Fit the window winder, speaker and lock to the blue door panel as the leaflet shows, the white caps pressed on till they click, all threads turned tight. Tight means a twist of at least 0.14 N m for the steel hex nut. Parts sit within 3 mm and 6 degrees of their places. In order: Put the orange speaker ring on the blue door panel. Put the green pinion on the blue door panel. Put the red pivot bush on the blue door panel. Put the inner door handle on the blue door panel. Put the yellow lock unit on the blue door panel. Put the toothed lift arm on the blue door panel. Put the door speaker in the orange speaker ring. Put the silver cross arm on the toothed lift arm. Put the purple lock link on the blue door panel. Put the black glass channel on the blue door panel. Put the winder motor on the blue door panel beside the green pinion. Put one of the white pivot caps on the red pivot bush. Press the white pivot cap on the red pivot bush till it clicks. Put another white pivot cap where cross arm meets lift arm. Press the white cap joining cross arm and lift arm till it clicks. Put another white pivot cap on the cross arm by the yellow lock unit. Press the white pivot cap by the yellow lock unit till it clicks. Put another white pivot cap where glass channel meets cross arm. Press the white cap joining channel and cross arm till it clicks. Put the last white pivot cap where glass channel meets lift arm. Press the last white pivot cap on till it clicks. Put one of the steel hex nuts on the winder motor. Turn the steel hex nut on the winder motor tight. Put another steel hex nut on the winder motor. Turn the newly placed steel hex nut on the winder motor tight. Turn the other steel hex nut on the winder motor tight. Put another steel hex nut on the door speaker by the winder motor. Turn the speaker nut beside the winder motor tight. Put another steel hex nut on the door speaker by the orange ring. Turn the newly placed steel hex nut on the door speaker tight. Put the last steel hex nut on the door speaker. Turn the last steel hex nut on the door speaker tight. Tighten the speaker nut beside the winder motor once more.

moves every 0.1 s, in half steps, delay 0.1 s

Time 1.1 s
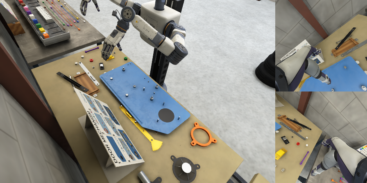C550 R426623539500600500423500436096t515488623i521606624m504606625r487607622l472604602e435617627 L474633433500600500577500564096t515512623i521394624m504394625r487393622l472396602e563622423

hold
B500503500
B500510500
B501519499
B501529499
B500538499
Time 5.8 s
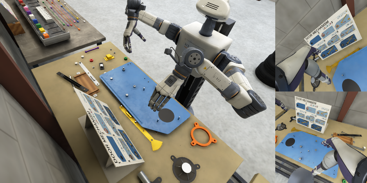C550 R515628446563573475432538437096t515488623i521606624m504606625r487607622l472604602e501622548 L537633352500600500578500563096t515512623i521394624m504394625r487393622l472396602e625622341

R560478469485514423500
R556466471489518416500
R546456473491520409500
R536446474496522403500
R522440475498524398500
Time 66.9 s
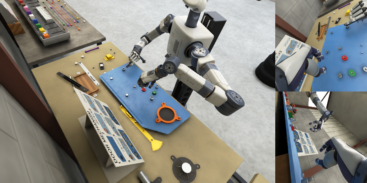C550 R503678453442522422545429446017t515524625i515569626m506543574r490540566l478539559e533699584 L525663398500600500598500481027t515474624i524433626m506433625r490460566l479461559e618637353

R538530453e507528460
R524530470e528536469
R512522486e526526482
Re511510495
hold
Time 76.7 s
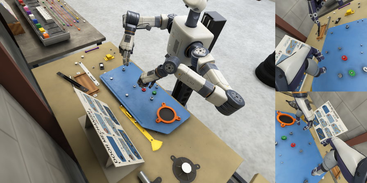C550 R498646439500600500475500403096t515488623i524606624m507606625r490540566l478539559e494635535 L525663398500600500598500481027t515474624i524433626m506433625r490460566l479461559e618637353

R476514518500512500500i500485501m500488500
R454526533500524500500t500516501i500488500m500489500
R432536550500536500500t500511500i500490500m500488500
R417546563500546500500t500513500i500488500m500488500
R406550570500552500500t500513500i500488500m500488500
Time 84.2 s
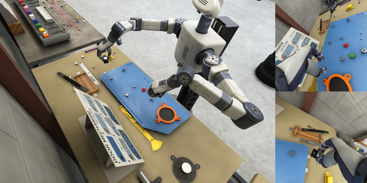C550 R456668462500600501404500471021t515529624i524564626m506565625r490543556l478541551e507645544 L539663381500600500598500481027t515474624i524433626m506433625r490460566l479461559e631637337

hold
hold
hold
hold
hold
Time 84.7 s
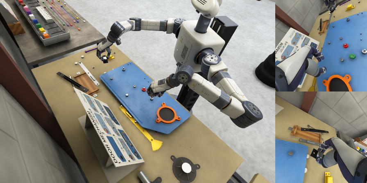C550 R456668463500600500404500471021t515529624i524564626m506565625r490543556l478541551e507645545 L538663382500600500598500481027t515474624i524433626m506433625r490460566l479461559e631637338

hold
hold
hold
hold
R521500494500496500500
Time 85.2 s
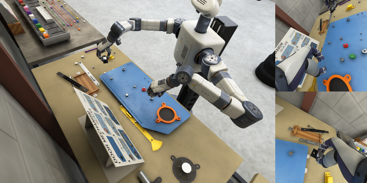C550 R456668463500600500404500471021t515529624i524564626m506565625r490543556l478541551e507645545 L538663382500600500598500481027t515474624i524433626m506433625r490460566l479461559e631637338

R547502488500494500500
R580504480500490500500
R603504473500486500500
R619504466500482500500
R627504464500480500500e499504490
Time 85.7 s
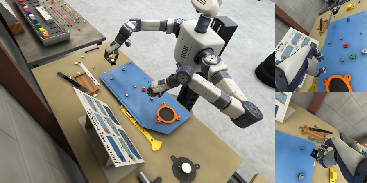C550 R475669458499600500407499463021t515529624i524564626m506565625r490543556l478541551e507648546 L538663382500600500598500481027t515474624i524433626m506433625r490460566l479461559e631637338

R633504462499480498500
R631504464501480498500
R631506464501480498500
R631506464502480499500i498488496m500491497
R629504465500482500500e494488445
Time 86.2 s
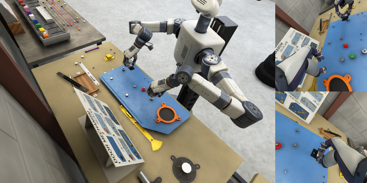C550 R507670449500600500415500447021t515529624i524564626m506565625r490543556l478541551e506650538 L538663382500600500598500481027t515474624i524433626m506433625r490460566l479461559e631637338

R623506465500482500500e495466441
R596512473499486498500e497472455
R571520480499490498500
R543526489499494498500
R525530494
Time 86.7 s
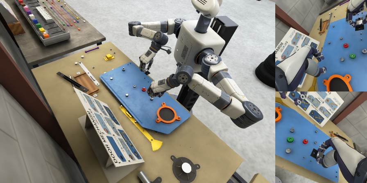C550 R530675443500600500421500438021t515529624i524564625m506565625r490543556l478541551e506646527 L538663382500600500598500481027t515474624i524433626m506433625r490460566l479461559e631637338

R511534497
R508538498500498500500
R504544499
R500546500
R498544501
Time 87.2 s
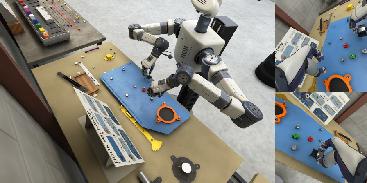C550 R531685443500600500422500438021t515529624i524564625m506565625r490543556l478541551e507652527 L538663382500600500598500481027t515474624i524433626m506433625r490460566l479461559e631637338

R498538501
R500522500
R500510500
hold
hold
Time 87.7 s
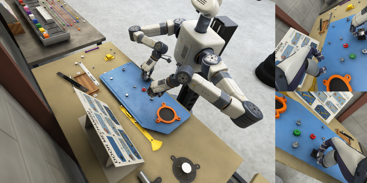C550 R531689443500600500422500438021t515529624i524564625m506565625r490543556l478541551e507655528 L538663382500600500598500481027t515474624i524433626m506433625r490460566l479461559e631637338

hold
R501502502500502500500
R501504502
hold
R500502500
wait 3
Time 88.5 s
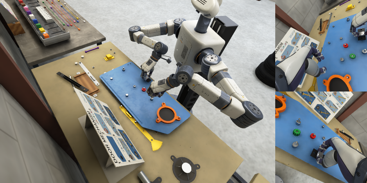C550 R531690443500600500421500438021t515529624i524564625m506565625r490543556l478541551e507656528 L538663382500600500598500481027t515474624i524433626m506433625r490460566l479461559e631637338

R500502500498502499500
R500506500
R500508500
R500510500
R500512500
R500514500
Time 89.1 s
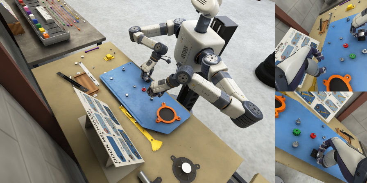C550 R531692443500600499421499439021t515529624i524564625m506565625r490543556l478541551e508658529 L538663382500600500598500481027t515474624i524433626m506433625r490460566l479461559e631637338

hold
R500504500
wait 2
Rt501510497i499494498m500496498
Rt500501500i500499500m500499500
Rt500498500i500502500m500502500
Rt500496500i500504500m500504500
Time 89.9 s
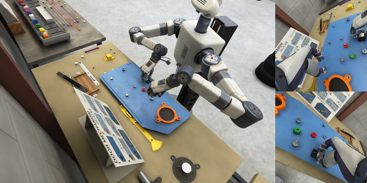C550 R531693443500600499421500439023t515527625i524565626m507565625r490543556l478541551e508658529 L538663382500600500598500481027t515474624i524433626m506433625r490460566l479461559e631637338

Rt500494500i500508500m500508500r500499502l500499501
Rt500494500m500506500r500496503l500498505
Rt500497500i500504500r500499505l500499504
Rr500499504
Rr500500506l501499504
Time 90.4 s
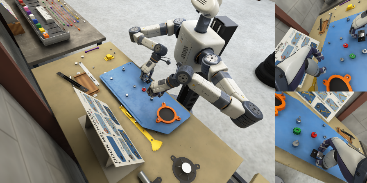C550 R531693443500600499421499439037t515521625i524572626m507573625r490541560l478540555e508658529 L538663382500600500598500481027t515474624i524433626m506433625r490460566l479461559e631637338

Rr500499505l501499504
Rr500500504l501499504
Rr500500502
R500492500
R500478500
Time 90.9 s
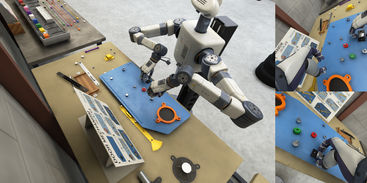C550 R531693443500600499421500439037t515521625i524572626m507573625r490540566l479539559e508658529 L538663382500600500598500481027t515474624i524433626m506433625r490460566l479461559e631637338

R500460500
R500444500e493462490
R500432500
R500424500e492446488
R500432500e492434494
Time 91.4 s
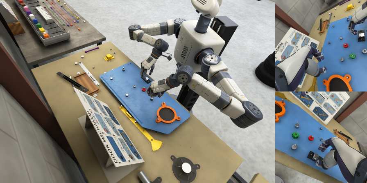C550 R531681443500600499421499439037t515521625i524572626m507573625r490540566l479539559e506649527 L538663382500600500598500481027t515474624i524433626m506433625r490460566l479461559e631637338

R500446500e494436500
R500468500
hold
R500498500
hold
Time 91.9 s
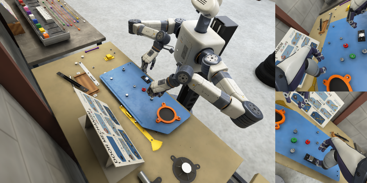C550 R531671443500600499421500439037t515521625i524572626m507573625r490540566l479539559e505641527 L538663382500600500598500481027t515474624i524433626m506433625r490460566l479461559e631637338

hold
R482502516500490500500t500492500i500508500m500508500
R460502533500476500500
R432504558500462500500
R414504576500452500500
R399506589500444500500
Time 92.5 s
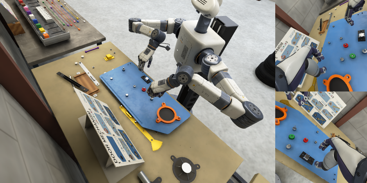C550 R522672450500600500433500426052t515514625i524580626m507580625r490540566l479539559e507644548 L538663382500600500598500481027t515474624i524433626m506433625r490460566l479461559e631637338

R394506591501440502500
R390506592501438502500
R390506594501436502500
R389504594500436500500
R389506594500436500500
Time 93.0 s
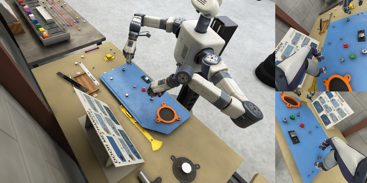C550 R496673473500600500478500402052t515513625i524580625m507581625r490540566l479539559e518649574 L538663382500600500598500481027t515474624i524433626m506433625r490460566l479461559e631637338

R392506591500436500500
R394506591501436502500
R392506591501436502500
R394508591501438502500
R405510581501444502500
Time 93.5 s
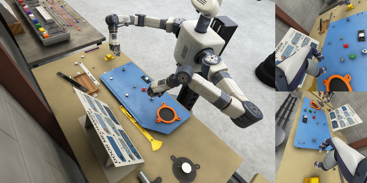C550 R469674496500600500530500405052t515513625i524580625m507581625r490540566l479539559e515649568 L538663382500600500598500481027t515474624i524433626m506433625r490460566l479461559e631637338

R424516565501454502500
R450524542502470501500
R472534523502482501500e486490469
R486544510
R493552504502496501500
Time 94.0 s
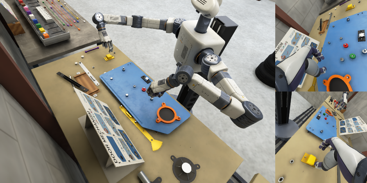C550 R455680508500600499556499417052t515513625i524580625m507581625r490540566l479539559e510646558 L538663382500600500598500481027t515474624i524433626m506433625r490460566l479461559e631637338

R498552501
R500546500
R500528500
hold
hold
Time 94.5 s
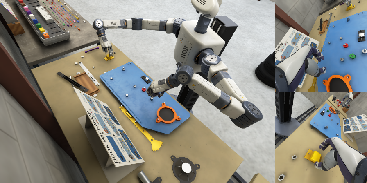C550 R454690508500600500557500418052t515513625i524580625m507581625r490540566l479539559e510650558 L538663382500600500598500481027t515474624i524433626m506433625r490460566l479461559e631637338

hold
R500510500500498500500
R500520500
R500526500
R500524500
R500524500
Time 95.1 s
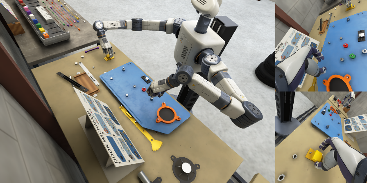C550 R454694508500600500558500418052t515513625i524580625m507581625r490540566l479539559e511652557 L538663382500600500598500481027t515474624i524433626m506433625r490460566l479461559e631637338

R500522500
R500514500
hold
hold
hold
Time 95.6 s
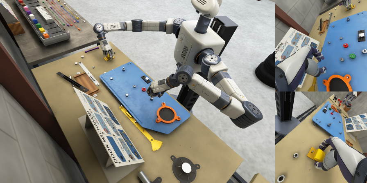C550 R454697508500600500558500418052t515513625i524580625m507581625r490540566l479539559e511654557 L538663382500600500598500481027t515474624i524433626m506433625r490460566l479461559e631637338

Rt500506500i500495500m500495500
hold
Ri500495500m500495500
Rt500504500i500495500m500495500
Rt500504500i500495500m500495500
Rt500504500i500495500m500495500
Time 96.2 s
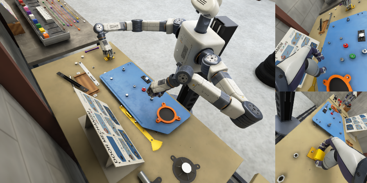C550 R454697508500600500558500418038t515520625i524573626m507573625r490540566l479539559e511654557 L538663382500600500598500481027t515474624i524433626m506433625r490460566l479461559e631637338

Rt500499500i500499500m500498500
Rt501509498i499496499m500497499r500500499l500500499
Rt502518496i499492498m499493497r500500497l500500498
Rt502525493i499489497m499490496l501500497
Rt502523494r500500497
Rt502523494i499488497m500489497r500500497l501501497
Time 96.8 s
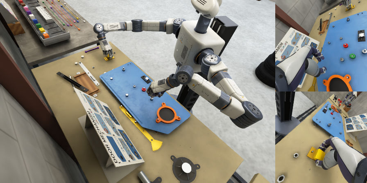C550 R454697508500600500558500418035t515522624i524571625m506571625r490540563l479539557e511654557 L538663382500600500598500481027t515474624i524433626m506433625r490460566l479461559e631637338

hold
Rr500500497l500500498
Rr500500497l500500498
hold
hold
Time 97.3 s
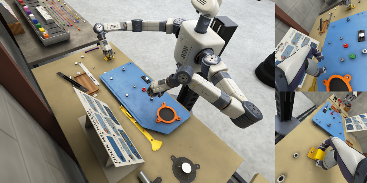C550 R454697508500600500558500418035t515522624i524571625m507571625r490540559l479539553e511654557 L538663382500600500598500481027t515474624i524433626m506433625r490460566l479461559e631637338

R500484500r500501498l500501498
R500466500
R500438500
R501418498r499501499l500501499
R507400496500506500500e497452511
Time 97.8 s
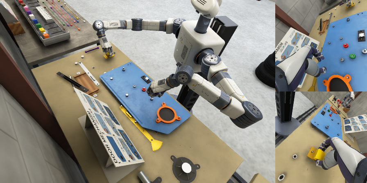C550 R454687508500600500558500418035t515522624i524571625m507571625r490541557l478541551e510650557 L538663382500600500598500481027t515474624i524433626m506433625r490460566l479461559e631637338

R515400489500514500500
R533422479500532500500r500502499l500501500
R553454467500548500500
R569482460500562500500
R578492453500570500500
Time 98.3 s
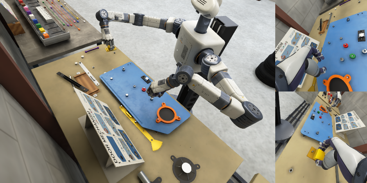C550 R464671502499600501531501405035t515522624i524571625m507571625r490543556l478542551e515646570 L538663382500600500598500481027t515474624i524433626m506433625r490460566l479461559e631637338

R581500450498572499500
R581500450498574499500
R579500451498572501500
R579500451498572501500e522484531
R579500449498574501500e508480512
